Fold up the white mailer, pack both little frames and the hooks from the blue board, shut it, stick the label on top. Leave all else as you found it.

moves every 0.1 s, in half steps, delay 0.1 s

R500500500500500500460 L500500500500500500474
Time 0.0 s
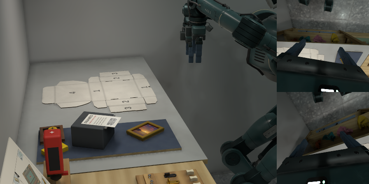C522 R556650723500600500499500400110e583606791 L554626652499600500500500400110e586585585

R494496523498496499460 L494510523500498500500
R486490560496492501460 L485524558500496500500
R479486588494490500460 L478534583500494500500
R478486593494488500460 L477536589500494500500
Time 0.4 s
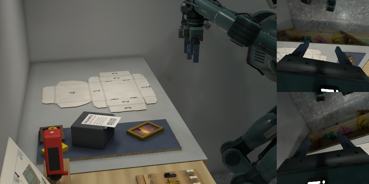C522 R554649731500600498503498400086e586607796 L552630660499600500502500400084e583585590

R478486591494488500460 L477536587500494500500e463500577
R479486590494488500468 L478536585500492500500e469502579
R487490567496492499500 L479536588502492501500e471510579
R494496530 L477538587502494501500e472516582
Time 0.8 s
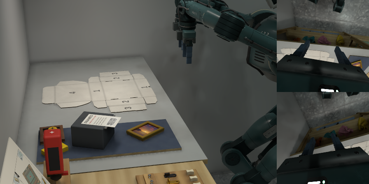C522 R550646752501600493512492401045e599611807 L546638681500600499508499400084e573586611

L476534583502494501500e477516581
L480532577502494501500e482518578
R500500500 L485524558e489516559
L491514533500498500500e496510532
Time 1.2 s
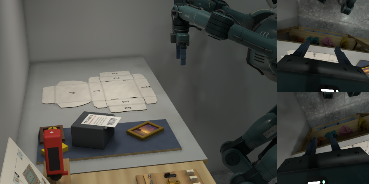C522 R549646752501600493512493401040e599611807 L543645696500600500512500401084e570589625

L497504512e499502512
hold
hold
hold
B504501501
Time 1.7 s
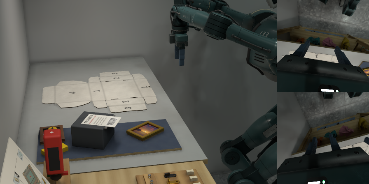C522 R549645752501600493512493401040e599611807 L542646699500600500513500401084e569590629

L500500500 B514503502
B529505504
B542507505
B552509507
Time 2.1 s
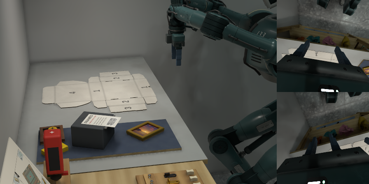C522 R543645751501600493513493401040e593611806 L536645697500600500513500401084e563590627

B558511508
B560511508
B558511507
B552509507
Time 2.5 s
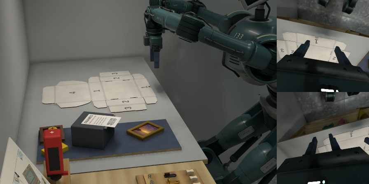C522 R517645744501600493515493401040e566611800 L511646690500600500515500401084e540590621

B543508506
B531506504
B517503502
hold
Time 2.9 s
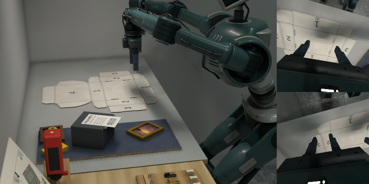C522 R497646738502600493517493402040e544611795 L491646684500600500517500401084e522590616

hold
hold
hold
hold
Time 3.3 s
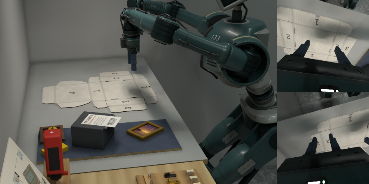C522 R496645737501600493517493402040e543611795 L491646684500600500517500401084e521590615

hold
R499536504498500499500 L484534498
R500572506 L468570498
R500588508496498499500 L459586498
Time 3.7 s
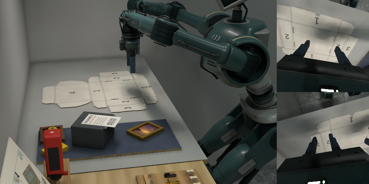C522 R496651738502600492517492402040e544612795 L489651683500600500517500402084e521592615

R498582508 L461582498
R500580508 L468578498e489542512
R498576506498500499500 L472572497e494534509
R499560504 L484558498
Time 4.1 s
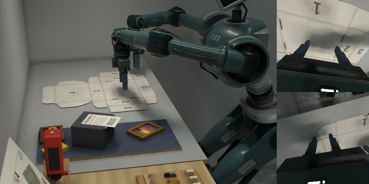C522 R496669740502600491518491402040e547618798 L480668683500600500517500402084e517603618

R500542500 L496544501
R501522498 L500524500
hold
R501510498498500499500
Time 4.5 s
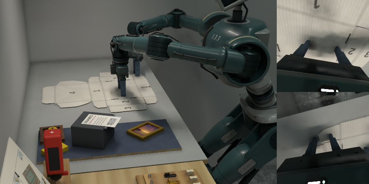C522 R496675740501600491518491402040e547621798 L479674683499600500517500401084e516607619

hold
hold
R502508492 L500518500
R504506486 L500520500
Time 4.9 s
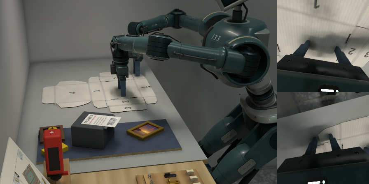C522 R496675740501600491518491402040e547621798 L479674683499600500517500401084e516607619

R505506483
R505502483
R504494486
R500482492
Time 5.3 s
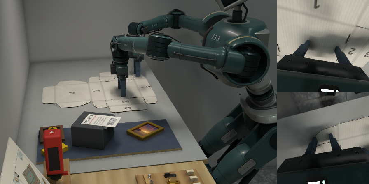C522 R497675738501600491518491402042e546621797 L479674683499600499517500401084e516607619

R501470488
R502464484e493482494
R504462476
R506464469
